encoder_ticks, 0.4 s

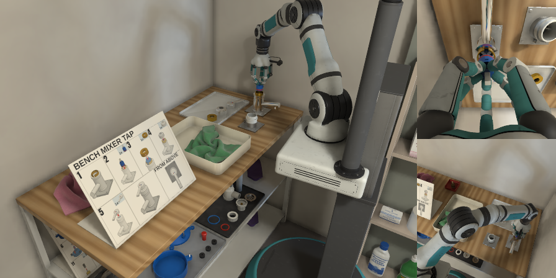R joints 46 37 81 0 62 -77, 495 -442 172, 0 1 -100, 85 52 0, 16, tips 0 -15 145, 16 -5 146, 10 14 146, -9 13 145, -14 -4 145. Torso joints 680. Base. Camera -122 1144 871, 43 -73 -53, -87 -50 -1
2566,2474,2970,2051,2750,1169,16,0,-15,145,16,-5,146,10,14,146,-9,13,145,-14,-4,145,680,0,0,2048

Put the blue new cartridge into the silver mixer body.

2567,2477,2973,2050,2743,1169,28,0,15,122,-24,9,107,-14,-23,106,15,-19,110,23,6,112,680,0,0,2048
